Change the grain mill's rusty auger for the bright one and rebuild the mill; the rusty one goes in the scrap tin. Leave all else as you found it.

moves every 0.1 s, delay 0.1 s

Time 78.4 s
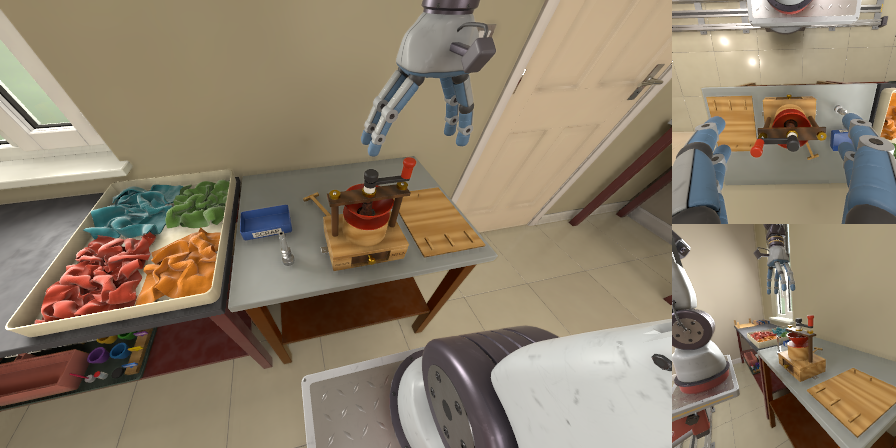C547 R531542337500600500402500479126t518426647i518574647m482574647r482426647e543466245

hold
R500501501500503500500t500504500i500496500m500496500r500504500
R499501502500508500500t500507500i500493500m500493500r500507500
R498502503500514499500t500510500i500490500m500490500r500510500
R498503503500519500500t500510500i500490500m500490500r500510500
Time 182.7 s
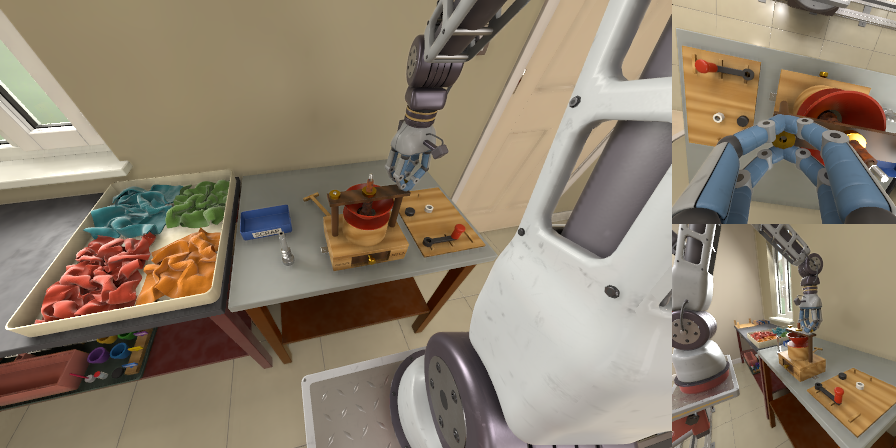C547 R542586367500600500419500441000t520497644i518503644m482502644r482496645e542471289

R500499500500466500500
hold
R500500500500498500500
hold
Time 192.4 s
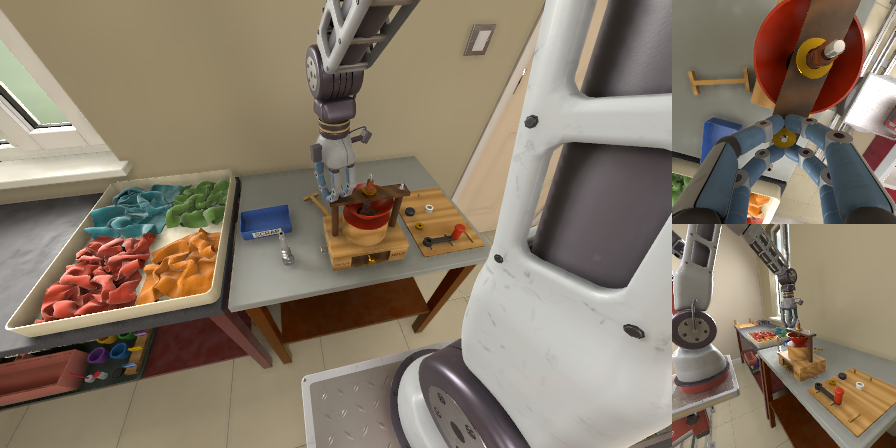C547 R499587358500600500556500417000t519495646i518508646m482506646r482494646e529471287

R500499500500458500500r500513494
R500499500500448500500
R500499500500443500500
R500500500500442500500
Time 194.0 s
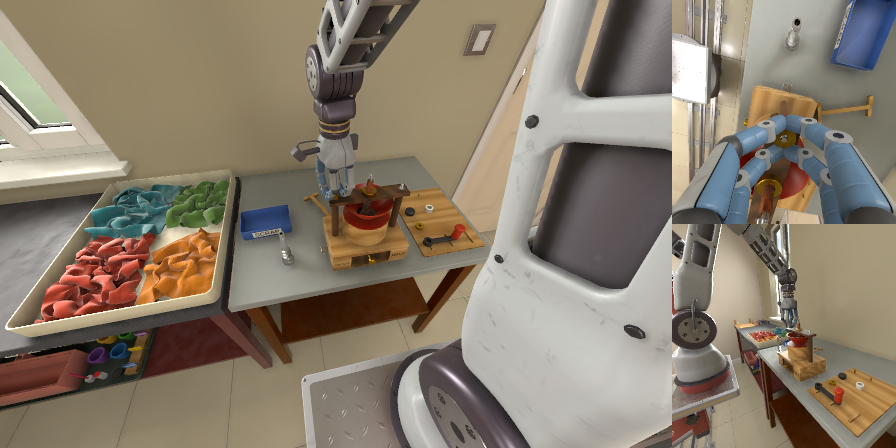C547 R499587358500600500445500584000t519496645i518507646m482505645r482494646e529471287

R500499500499442500500
R500499500499442500500
R500499499500442500500
R500499499500441500500
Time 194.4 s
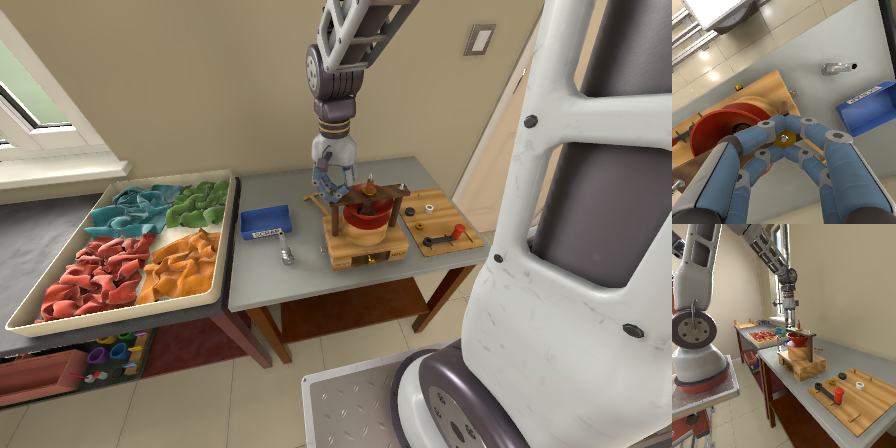C547 R499587358500600500401500516000t519496645i518507646m482505645r482494646e529471287

R500499499500441500500
R500499500500442500500
R500499500500442500500
R500499499500442500500
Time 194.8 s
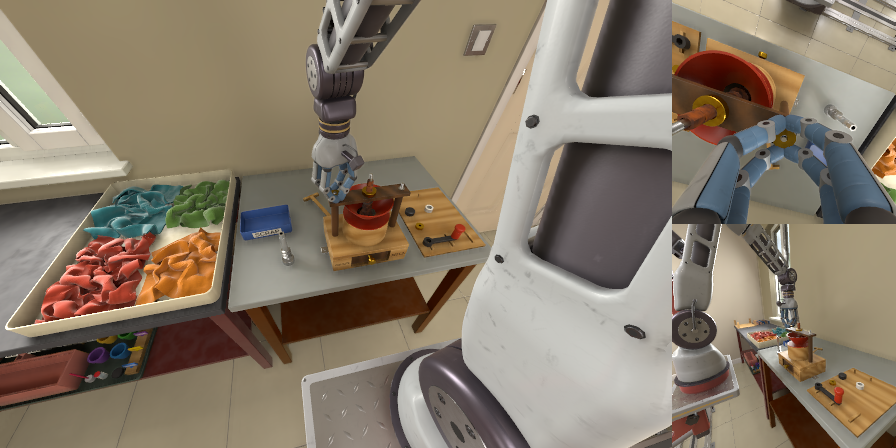C547 R499587358500600500430500429000t519496645i518507646m482505645r482494646e529471287

R500499499500442500500
R500499500500443500500
R500500500499449500500
R500499500500459500500
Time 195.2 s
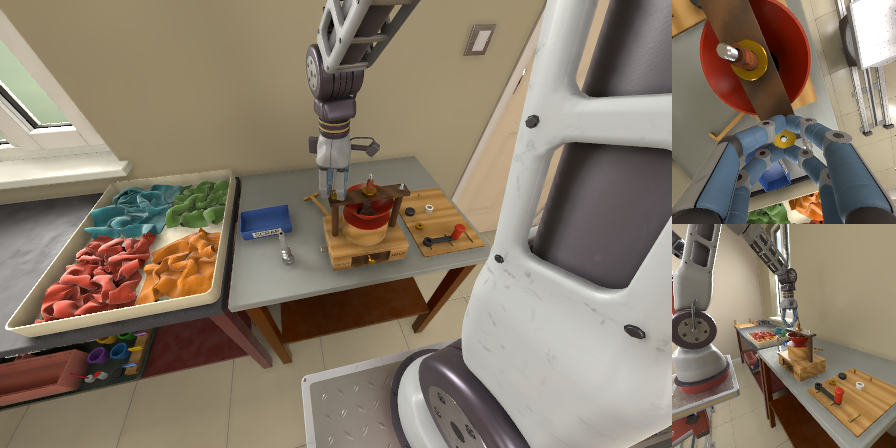C547 R499587358500600500501500400000t519496645i518507646m482505645r482494646e529471287

R500499500500476500500t500509496i500484493m500487494r500515493
Rt500507497i500487494m500490495r500513494
R500500500500498500500
hold
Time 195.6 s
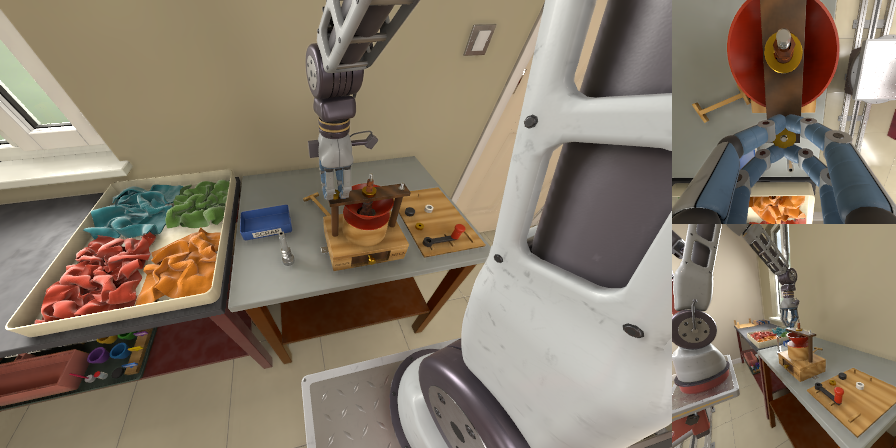C547 R499587358500600500523500403000t519496645i518508646m482505645r482494646e529471287

Ri500486494
R500500500500501500500r500513494
R500500500500502500500t499503498i500491496m500494497r500508496
R500500500500505500500t499495500i500501499m500503500r500498499
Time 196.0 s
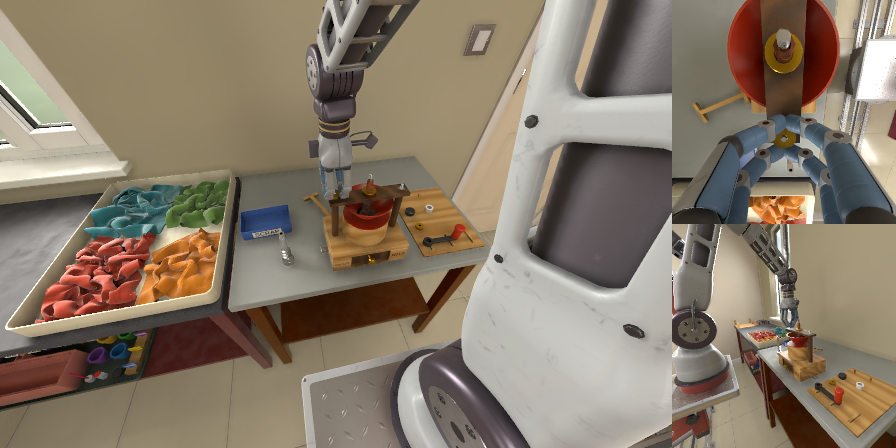C547 R499587358500600500522500402000t519496645i518508646m482506645r482494646e529471287

R500500500500511500500t499489501i500507500m500509501r500491500
R500499500500518500500i500509500m500509501
R500499500500534500500t500491501i500509501m500509502r500492501
R500499500500549500500t500496501i500504501m500504501r500496501
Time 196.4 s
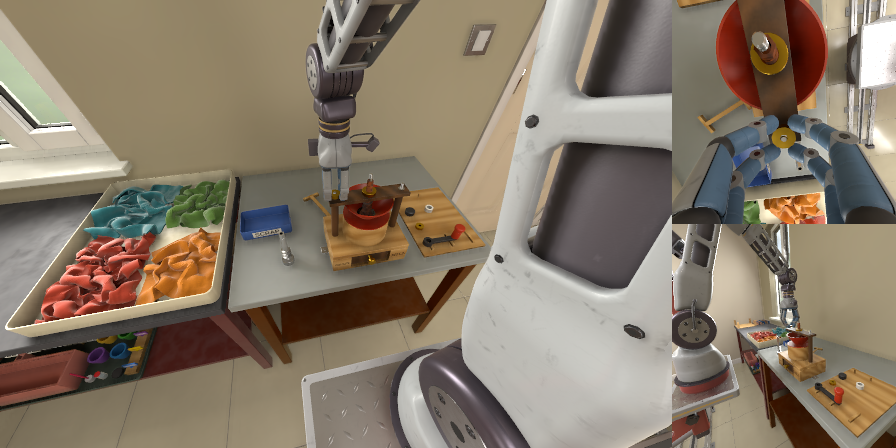C547 R499587358500600500502500400012t518486646i518514646m482513646r482487646e529471287

R500499500500556500500t500499500i500501500
R500499500500557500500t500501500i500499500
R500499500500558500500
R500499500500558500500
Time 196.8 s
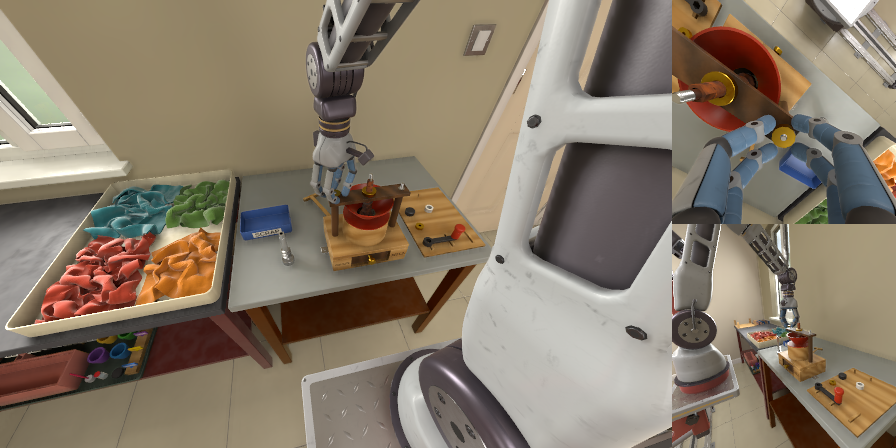C547 R499586358499600500430500429016t518484647i518516646m482516647r482484647e529471286

R500499500500558500500
R500500500500558500500
R500500500500558500500
R500500500500558500500
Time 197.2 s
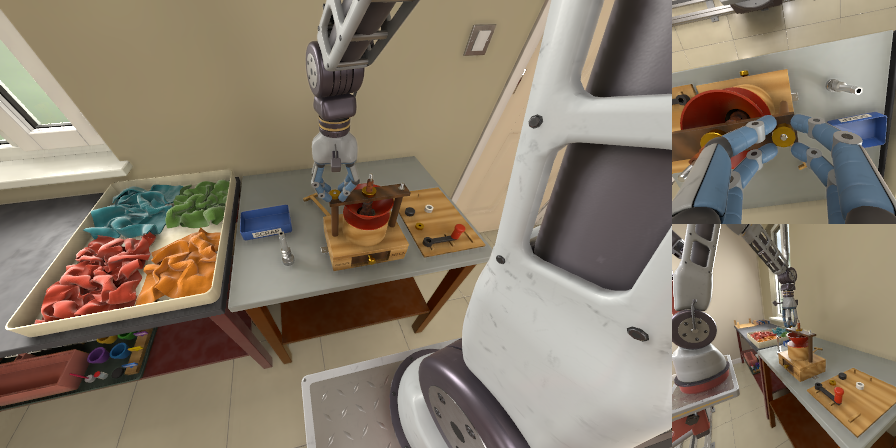C547 R499586358500600500400500504015t518484647i518516646m482516647r482484647e529471286

R500500500500558500500
R500500500500558500500
R500500500500558500500
R500500500500558500500
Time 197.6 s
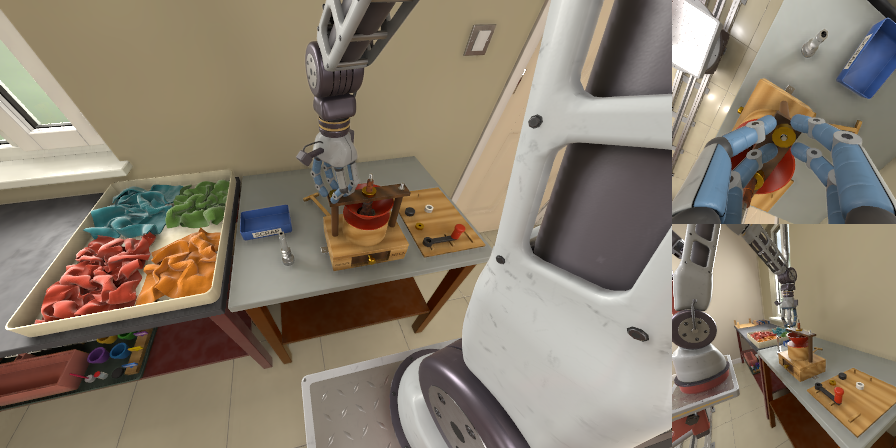C547 R499586358500600500436500577015t518484647i518516646m482516647r482484647e529471286

R500500500500558500500
R500500500500558500500
R500500500500558500500
R500500500500558500500
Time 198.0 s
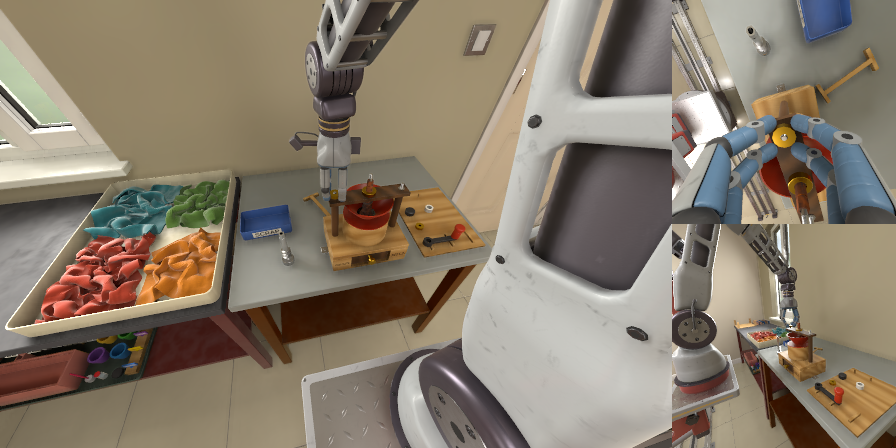C547 R499586358500600500525500597015t518484647i518516646m482516647r482484647e529471286

R500500500500558500500
R500500500500558500500
R500500500500558499500
R500500500500558499500
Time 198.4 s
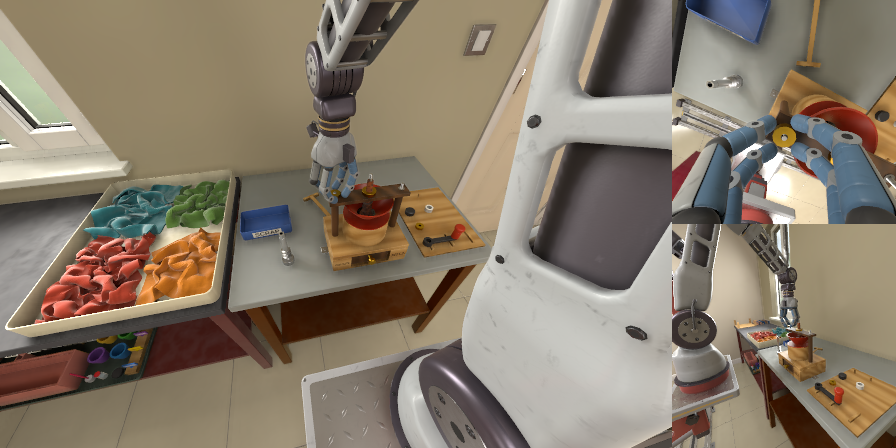C547 R499586358500600500583500556015t518484647i518516646m482516647r482484647e529471286

R500501500501558500500
R500501500501558500500
R500501500500558500500
R500501500500557500500
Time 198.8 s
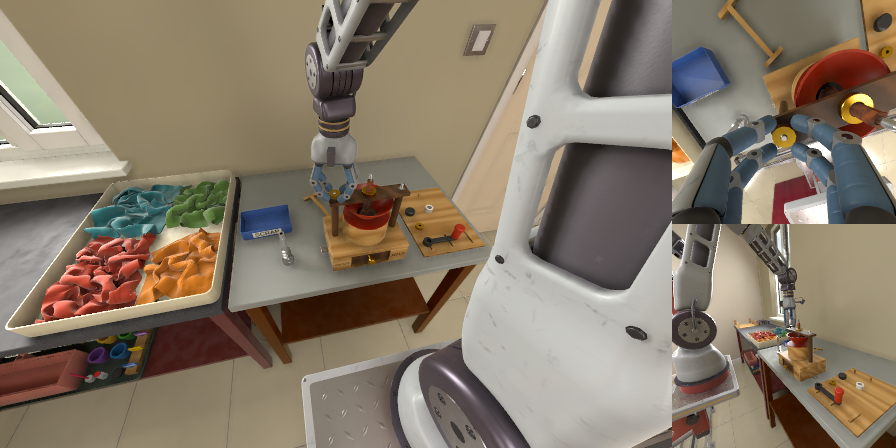C547 R499587358500600500594500466015t518484647i518516646m482516647r482484647e529471287

R500501500500554500500
R500501500500548500500
R500501500500530500500
hold
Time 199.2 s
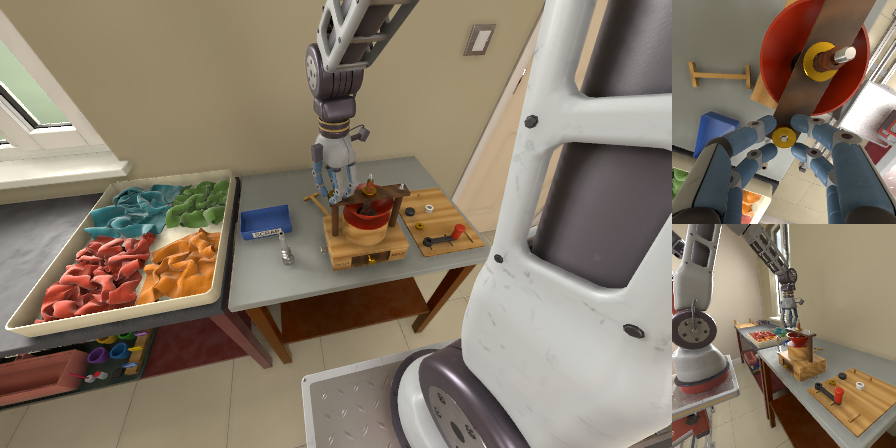C547 R499587358500600500557500418015t518484647i518516646m482516647r482484647e529471287

hold
R500499500500500500500
hold
R500500500t500502500i500499500m500498500r500502500
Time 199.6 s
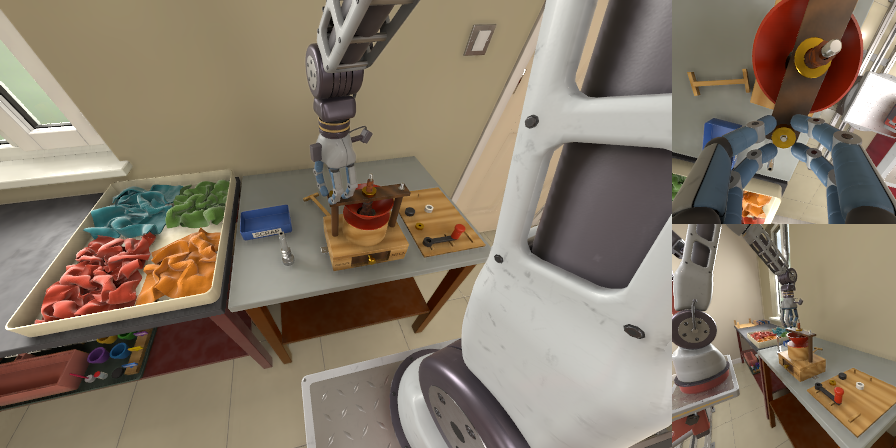C547 R499587358500600500553500415015t518484647i518516646m482516647r482484647e529471287

R500500500500498500500t500505500i500495500m500495500r500505500
R500500500500495500500t500505500m500495500
R500500500500489500500t500505500i500495500m500495500r500505500
R500500500500481500500t500505500i500495500m500494500r500505500
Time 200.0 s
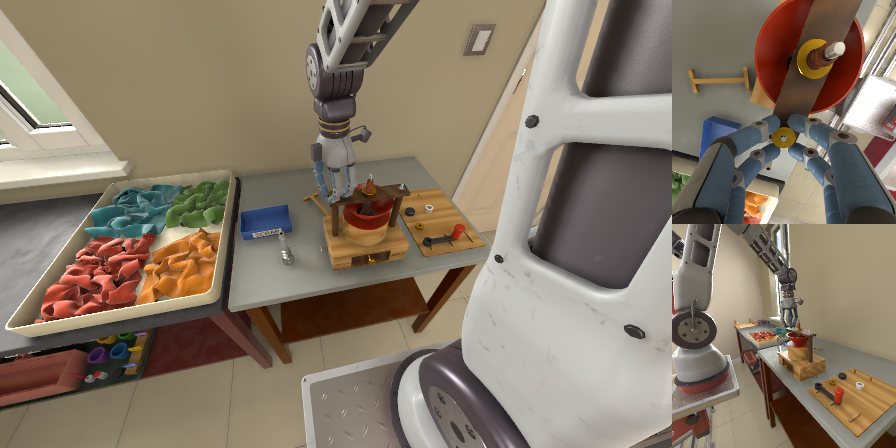C547 R499587358500600500557500418007t518489647i518512647m482512647r482488647e529471287

R500500500500466500500t500505500i500495500m500494500r500505500
R500500500500452500500t500505500i500495500m500494500r500505500
R500500500500444500500t500502499i500496499m500496499r500504499
R500500500500442500500t500506497i500489495m500490495r500511495
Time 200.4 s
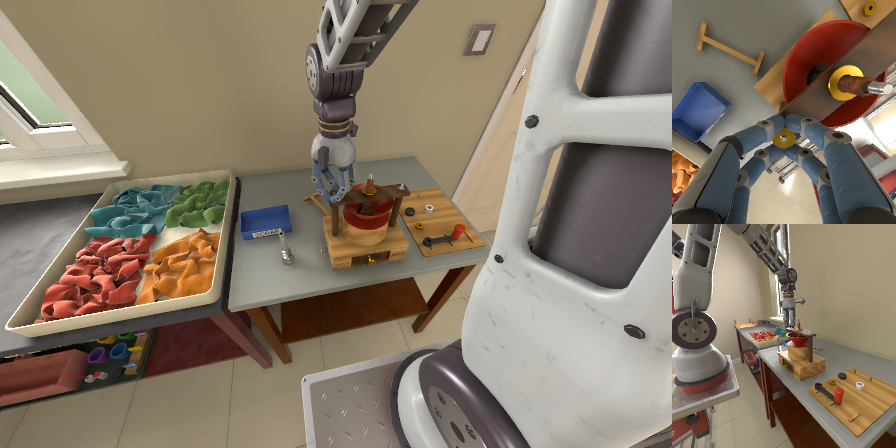C547 R499587358500600500595500469000t519494647i518508647m482506647r482492647e529471287

R500500500500442500500t500511493i500482490m500483490r500518490
R500500500500442500500t500513493i500480489m500481489r500520489
R500500500500442500500
R500499500500442500500m500482490
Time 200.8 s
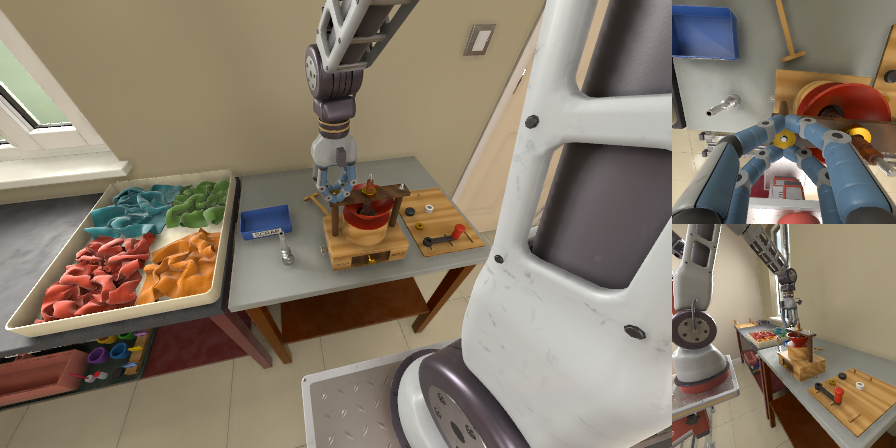C547 R499587358500600500587500550000t519496645i518507646m482504646r482493646e529471286

R500499500499442500500
R500499500499442500500
R500499500500442500500
R500499500500442500500
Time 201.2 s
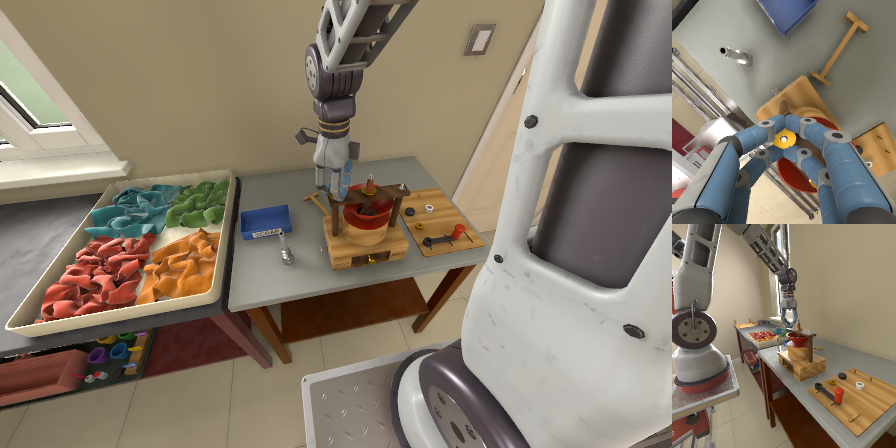C547 R499587358500600500521500598000t519496645i518507646m482504646r482493646e529471286

R500499500500442500500
R500500500499442500500
R500499499499442500500
R500499500500442500500
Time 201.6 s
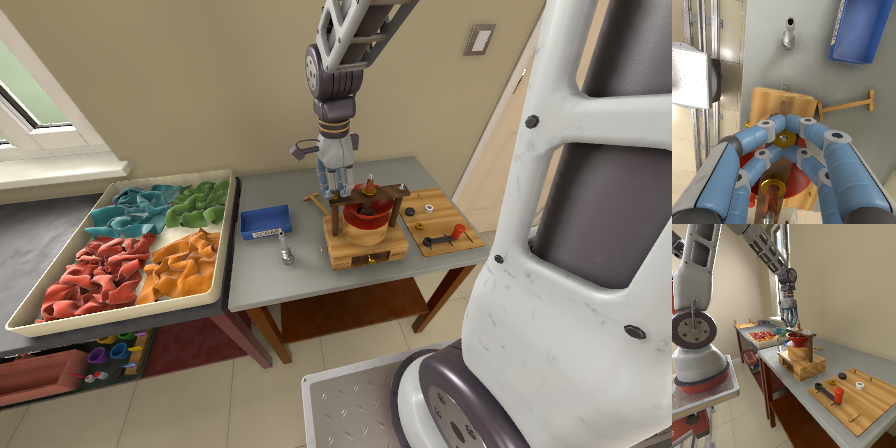C547 R499587358500600500442500582000t519496645i518507646m482504646r482493646e529471287

R500500500500442500500
R500500500500442500500
R500499500499442500500
R500499499499442500500
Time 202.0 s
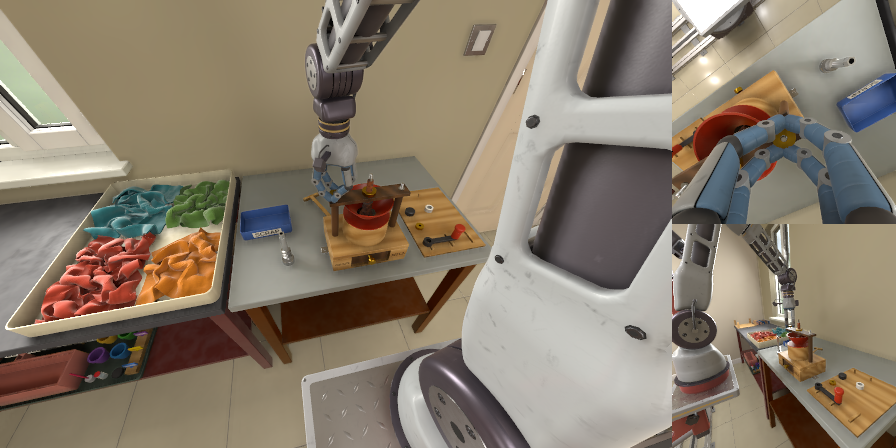C547 R499587358500600500402500522000t519496645i518507646m482504646r482493646e529471286

R500500500500442500500
R500499500500442500500
R500499500500442500500
R500500500500442500500
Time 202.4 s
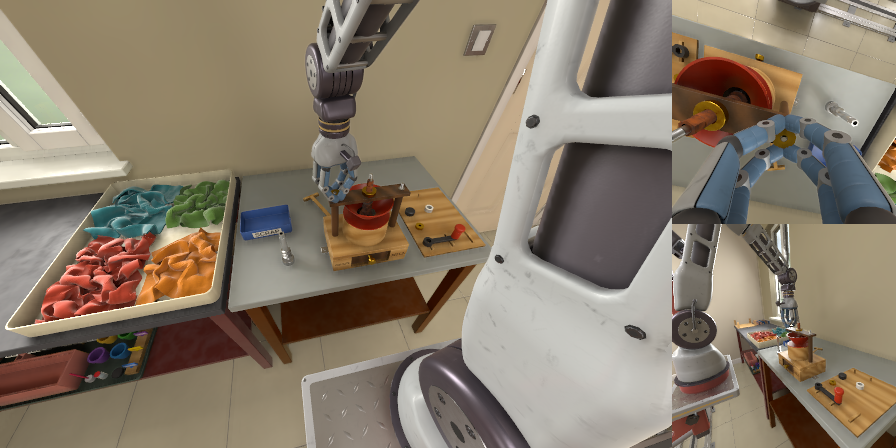C547 R499587358500600500418500443000t519496645i518507646m482504646r482493646e529471286

R500500500500442500500
R500499500500442500500
R500499500500445500500
R500500500500452500500
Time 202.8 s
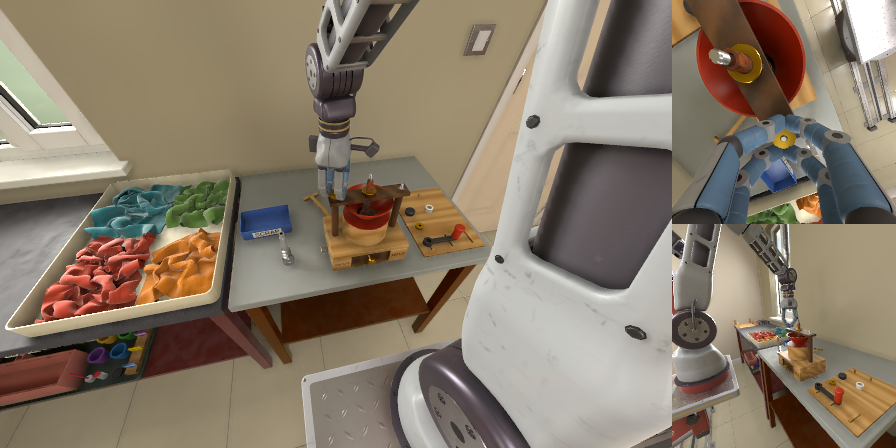C547 R499587358500600500496500400000t519496645i518507646m482504646r482493646e529471286

R500500500500470500500
R500499500500488500500t499508497i500486494m500488494r500514494
hold
hold
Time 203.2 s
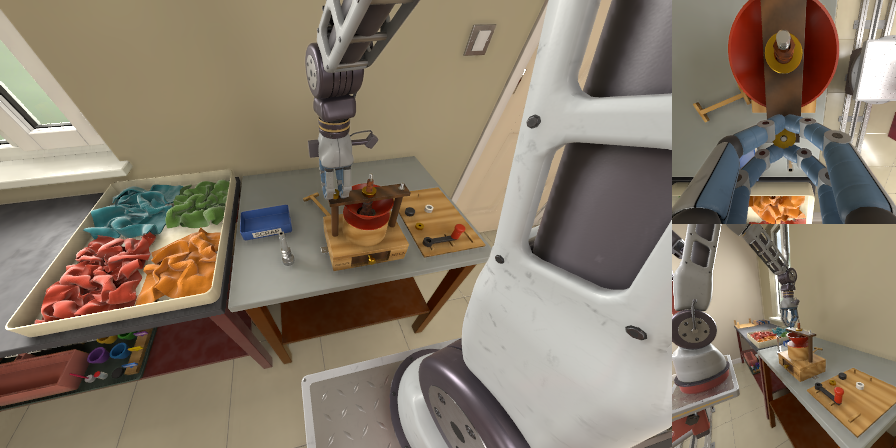C547 R499587358500600500523500403000t519496646i518507646m482504646r482493646e529471286

R500500500500502500500i500486493
R500500500500505500500t500503497i500491495m500493496r500509495
R500500500500511500500t500495499i500501498m500503499r500499498
R500500500500519500500t500490500i500508500m500510500r500492500
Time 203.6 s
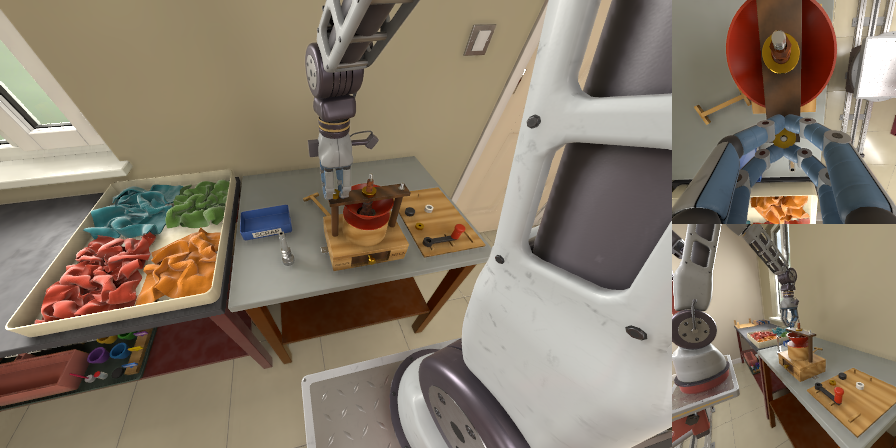C547 R499587358500600500515500401000t519494645i518507646m482506646r482493646e529471286

R500499500500534500500t499491501i500509501m500510501r500491501
R500499500500548500500t499493501i500509501m500509501
R500499500500556500500i500504501m500504501
R500499500500558500500i500501500r500499500
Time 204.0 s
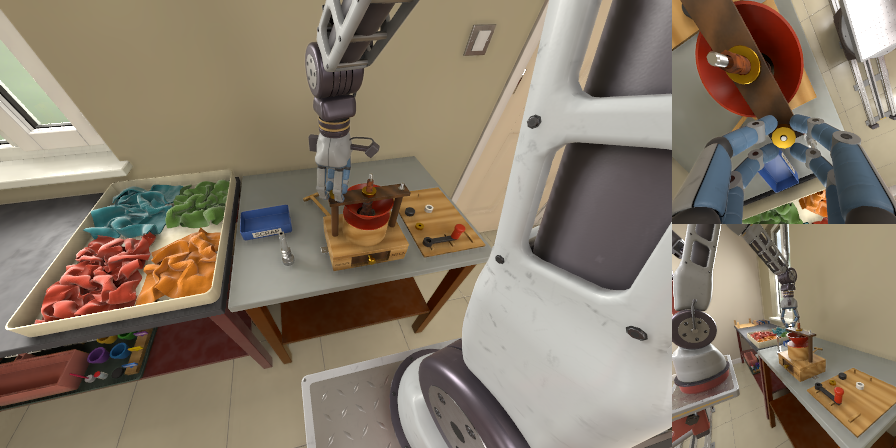C547 R499586358500600500455500411016t518484646i518516646m482516646r482485647e529471286

R500499500500558500500
R500499500500558500500
R500499500500558500500
R500500500500558500500
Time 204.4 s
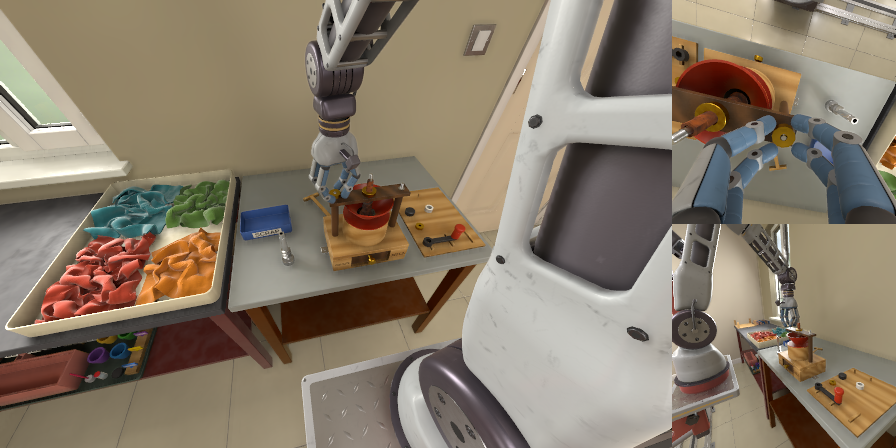C547 R499586358500600500407500464016t518484646i518516646m482516647r482485647e529471286

R500500500500558500500
R500500500500558500500
R500500500500558500500
R500500500500558500500
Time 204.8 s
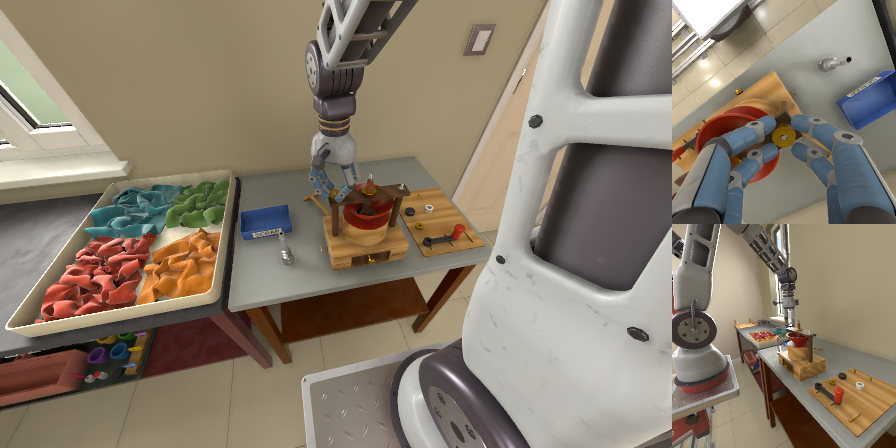C547 R499586358500600500416500554016t518484646i518516646m482516647r482485647e529471286

R500500500500558500500
R500500500500558500500
R500500500500558500500
R500500500500558500500
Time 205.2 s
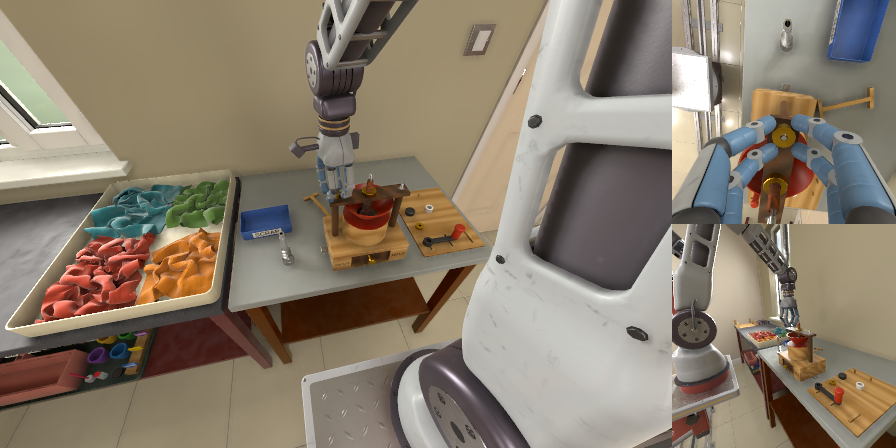C547 R499586358500600500473500596016t518484646i518516646m482516647r482485647e529471286

R500500500501558500500
R500500500501558499500
R500500500500558500500
R500500500500558500500
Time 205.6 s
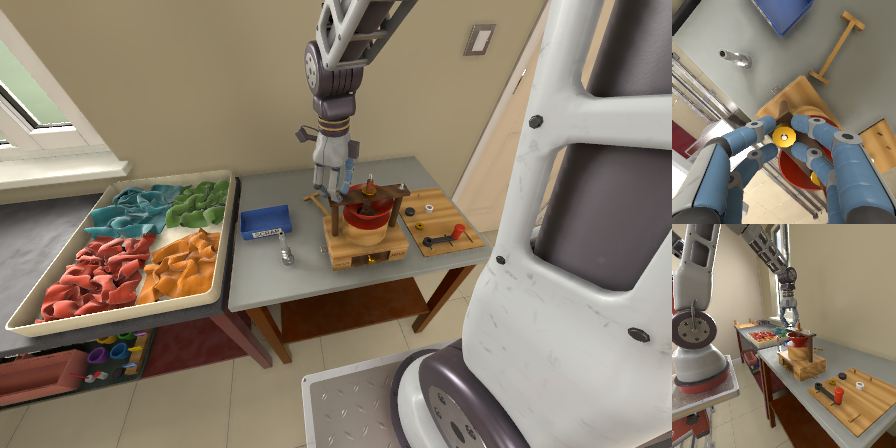C547 R499586358500600500562500579016t518484646i518516646m482516647r482485647e529471286

R500500500500558500500
R500500500500558500500
R500501500500558500500
R500501499500558500500
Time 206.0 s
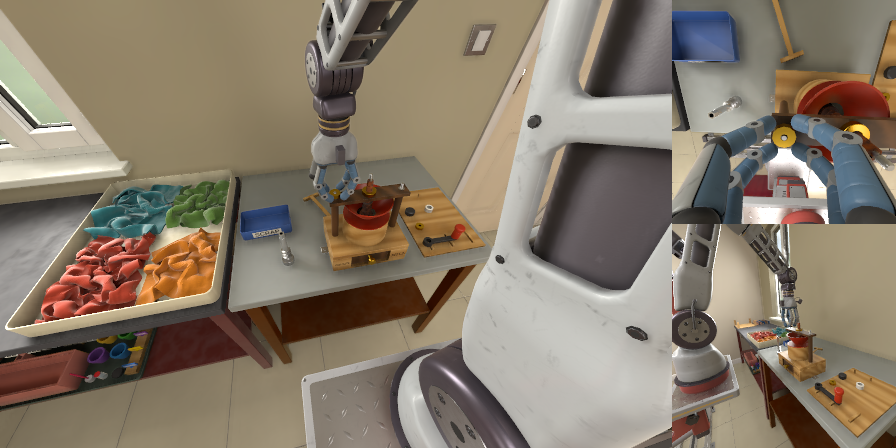C547 R499586358500600500600500507016t518484646i518516646m482516647r482485647e529471286

R500501500500557500500
R500501500500557500500
R500501500500554499500
R500501500500548499500
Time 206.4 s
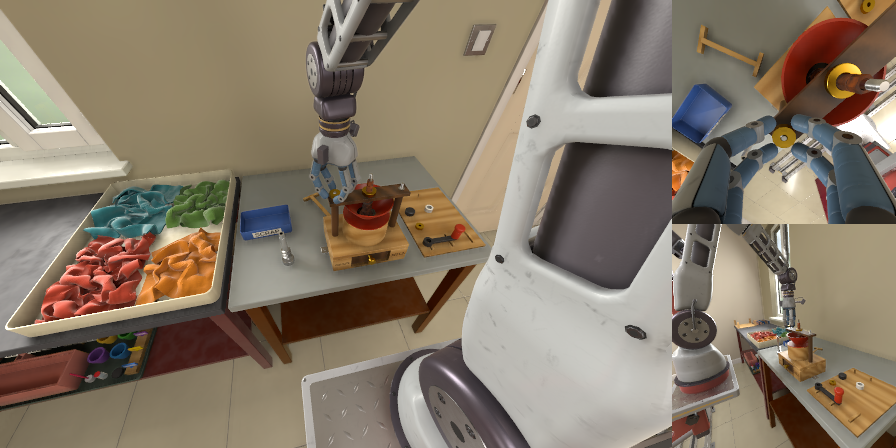C547 R499586358500600500580500440016t518484646i518516646m482516647r482485647e529471286

R500500500500530500500
R500500500500512500500
hold
hold
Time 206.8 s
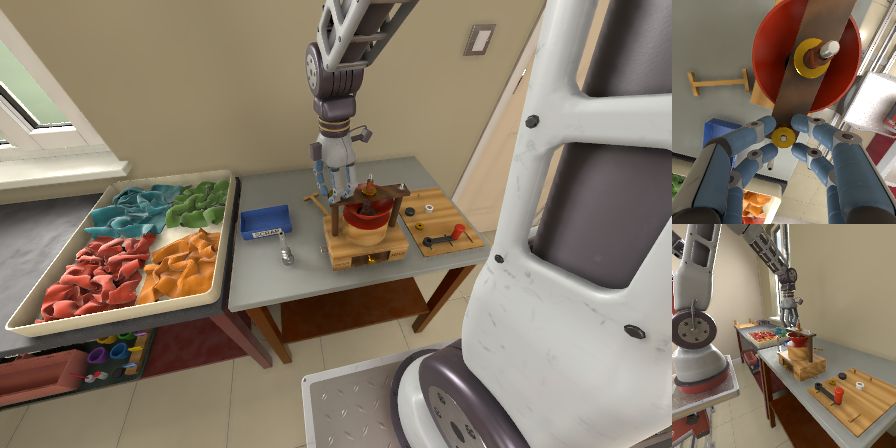C547 R499587358500600499553500415016t518484646i518516646m482516647r482485647e529471287

R500500500500498500500t500501500i500499500m500498500r500502500
R500500500500495500500t500504500i500495500m500495500r500505500
R500500500500489500500m500495500
R500500500500481500500t500504500i500495500m500494500r500505500
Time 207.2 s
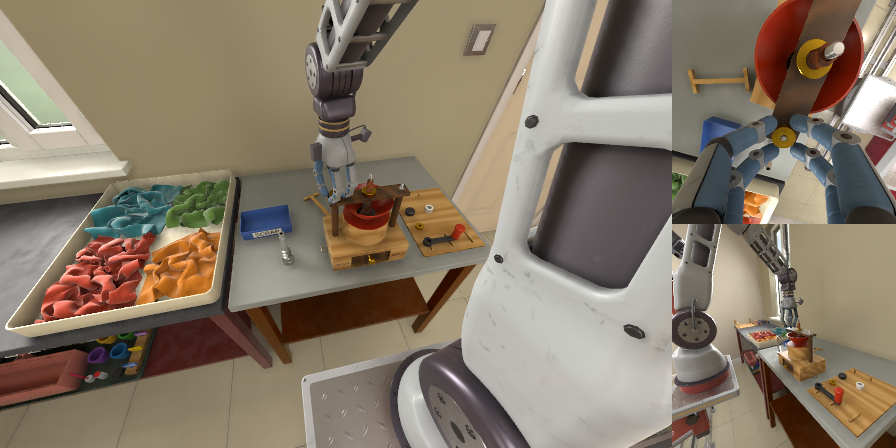C547 R499587358500600499557499418012t518486646i518514647m482513647r482487647e529471287

R500500500500466500500t500504500i500495500m500494500r500505500
R500500500500451500500t500504500i500495500m500494500r500505500
R500500500500444500500t500504500i500495500m500495500r500505500
R500500500500442500500t500504501i500499500r500501500
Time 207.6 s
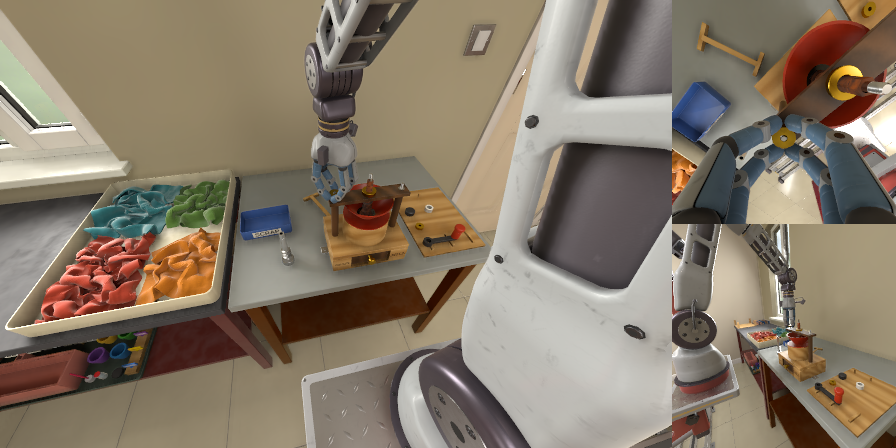C547 R499587358500600500592500460002t518491646i518509647m482507647r482492647e529471287

R500500500500442500500t500504500
R500500500500442500500t500504498i500491496m500491496r500509496
R500500500499442500500t500508495i500483492m500484492r500517492
R500500500499442500500t500511493i500478489m500479488r500522488
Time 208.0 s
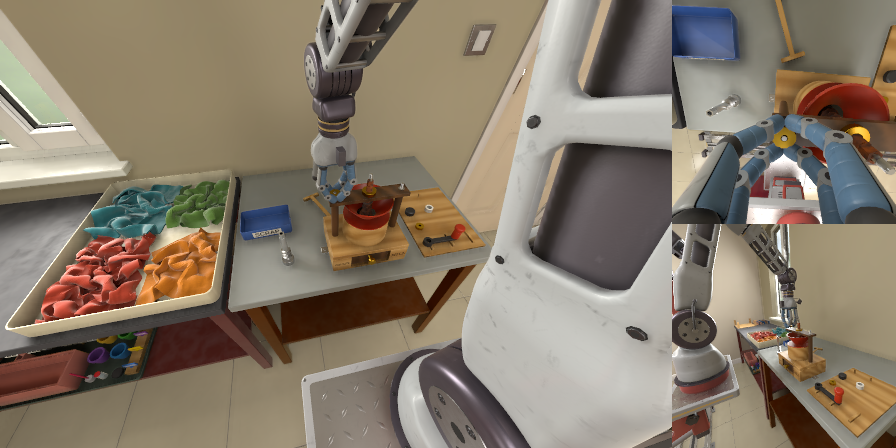C547 R499587358501600500587499550000t519494646i518507647m482505647r482493647e529471286

R500500500500442501500r500521489
R500500500500442501500t500511495m500480489r500521489
R500499500500442500500i500480490m500480489
R500499500500442500500
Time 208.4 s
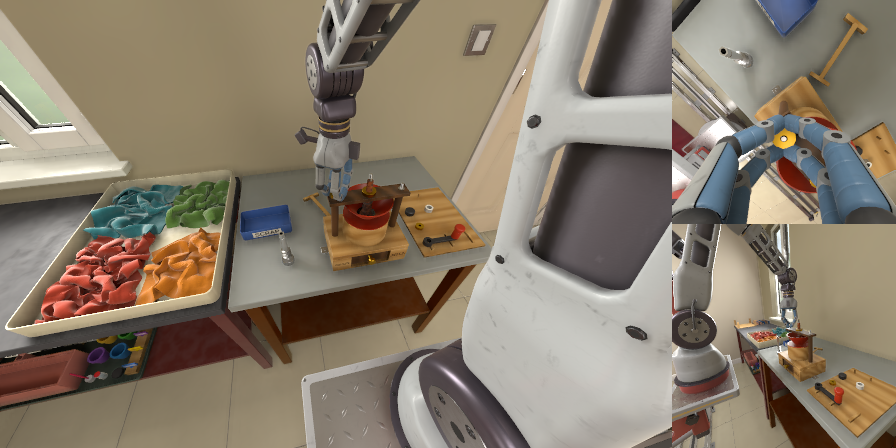C547 R499587358500600500521500598000t519495645i518506646m482504646r482494647e529471286

R500499500500442500500t499511494
R500500500499442500500
R500500500499442500500
R500499500500442500500
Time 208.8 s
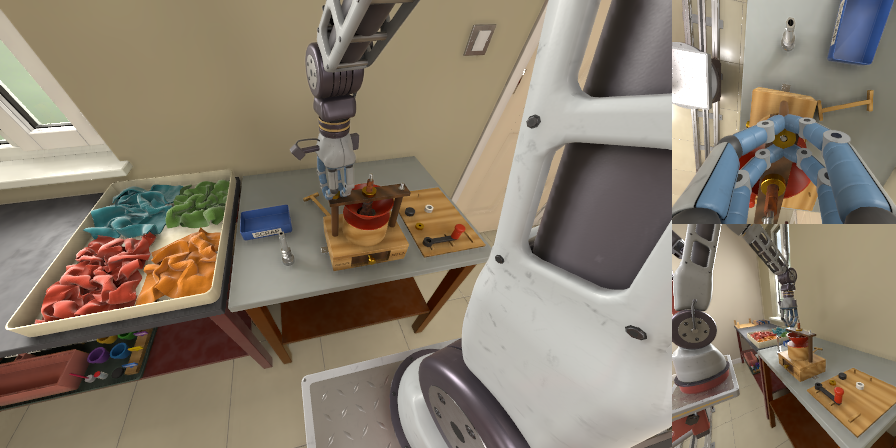C547 R499587358500600500442500581000t519495645i518506646m482504646r482494646e529471287

R500499499500442500500
R500500499500442500500
R500500500500442500500
R500499500500442500500
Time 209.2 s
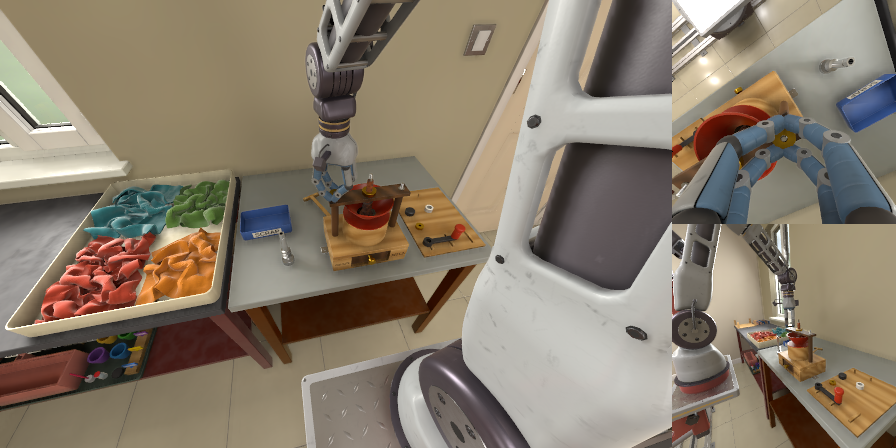C547 R499586358500600500402500522000t519495645i518506646m482504646r482494646e529471286

R500499500500442500500
R500500500500442500500
R500500500500442500500
R500499500500442500500
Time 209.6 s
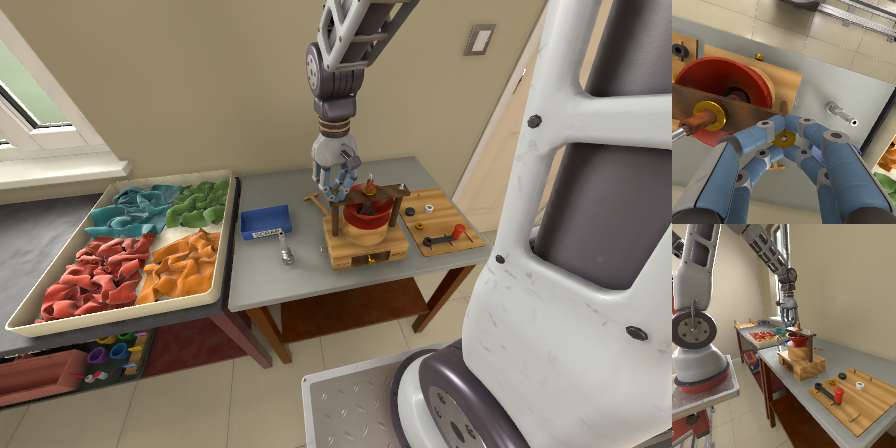C547 R499586358500600500425500434000t519495645i518506646m482504646r482494646e529471286

R500499500500442500500
R500500500500442500500
R500500500500445500500
R500499500500452500500
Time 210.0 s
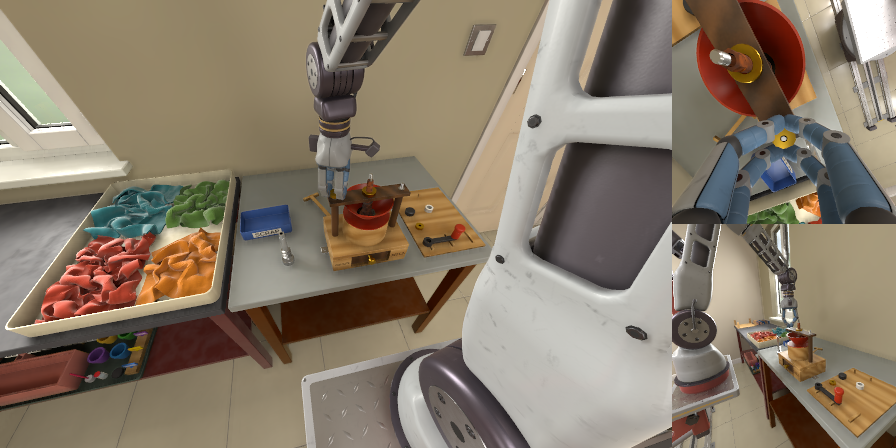C547 R499586358499600500487500401000t519495645i518506646m482504646r482494646e529471286

R500499500500470500500
hold
R500500500500498500500
hold
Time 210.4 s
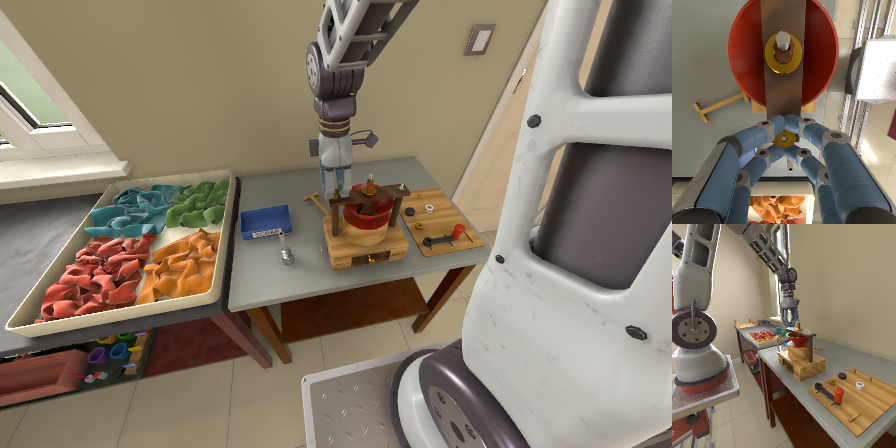C547 R499586358500600500523500403000t519495645i518506646m482504646r482494646e529471286

hold
R500500500500502500500
R500500500500505500500t500506497i500487493m500487493r500514493
R500500500500511500500t500496500i500500498m500501498r500501498
R500499500500518500500t500490501i500508500m500510500r500492500
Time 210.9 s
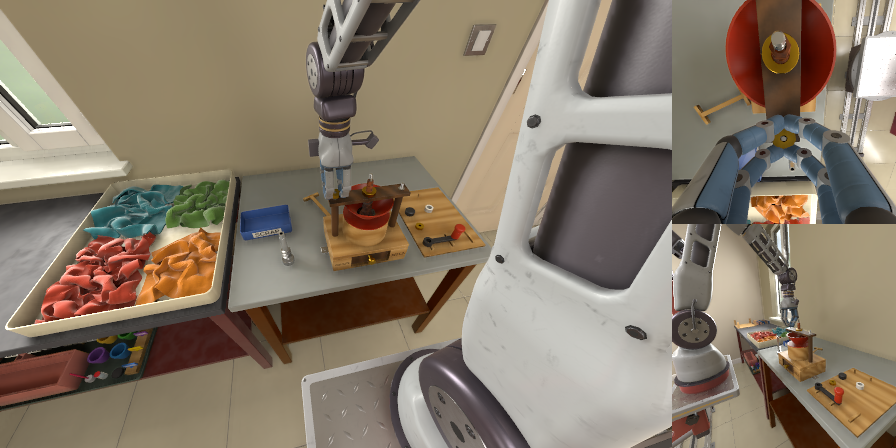C547 R499586358500600500515500401000t519494646i518506646m482506646r482494646e529471286

R500499500500534499500i500510501m500510500r500491500
R500499500500549499500t500493501i500510501m500509501r500491501
R500499500500556500500i500505501m500504501r500495501
R500499500500558500500t500499500r500498500
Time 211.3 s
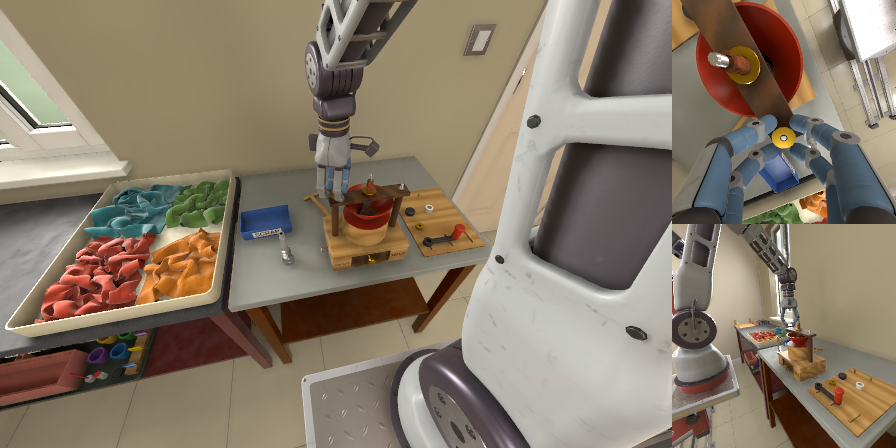C547 R499586358500600500455500411016t519484647i518516647m482515647r482485647e529471286

R500499500500558500500
R500500500500558500500i500499500
R500499500501558500500
R500500500500558500500
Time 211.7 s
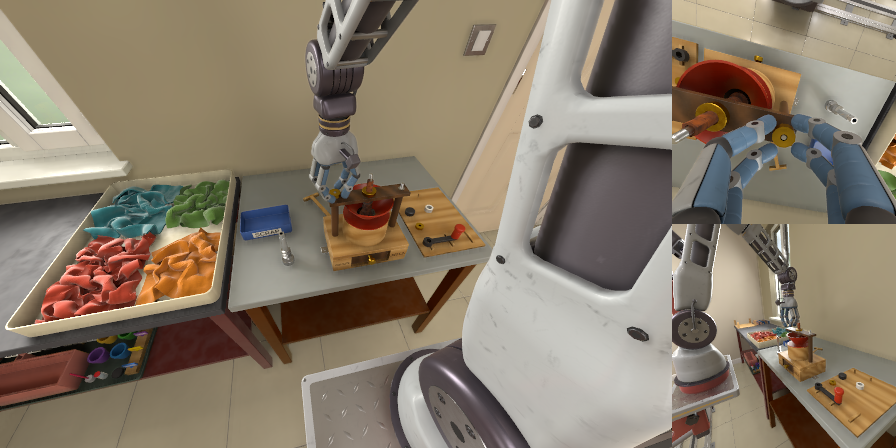C547 R499586358500600500407500464016t519484647i518516647m482516647r482484646e529471286

R500500500500558500500
R500500500500558500500
R500500500500558500500
R500500500500558500500
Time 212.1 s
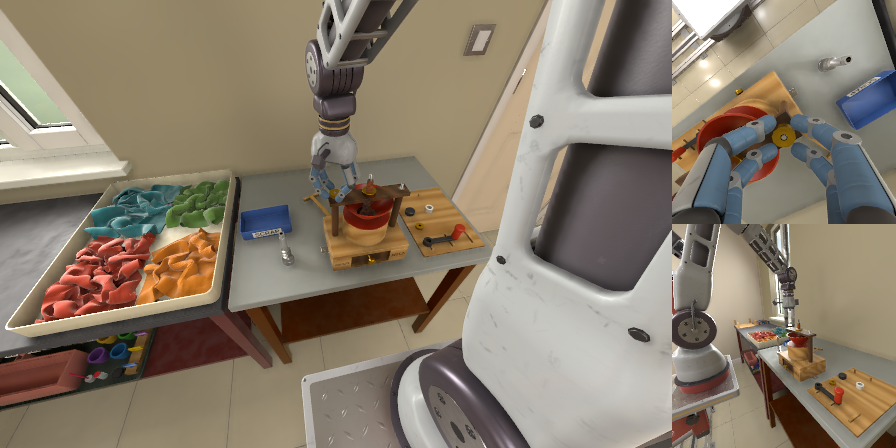C547 R499586358500600500411500545015t519484647i518516647m482516647r482484646e529471286

R500500500500558500500
R500500500500558500500
R500500500500558500500
R500500500500558500500
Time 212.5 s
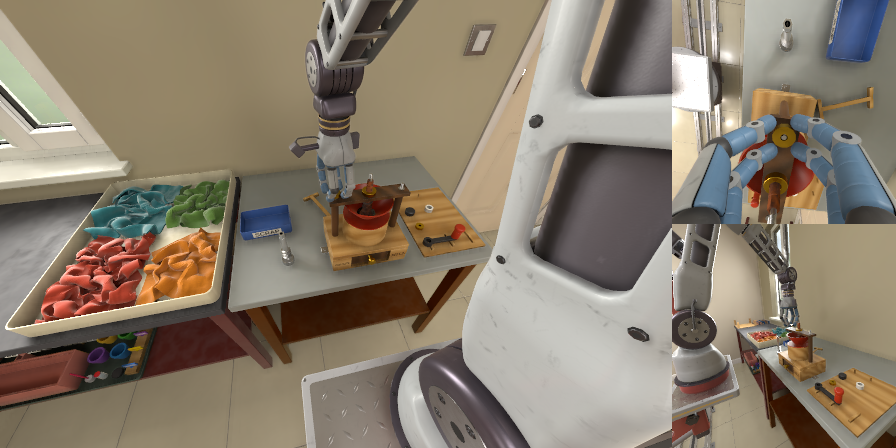C547 R499586358500600500473500596015t519484647i518515647m482516647r482484646e529471286

R500500500501558500500
R500500500500558499500
R500500500500557500500
R500500500500557500500
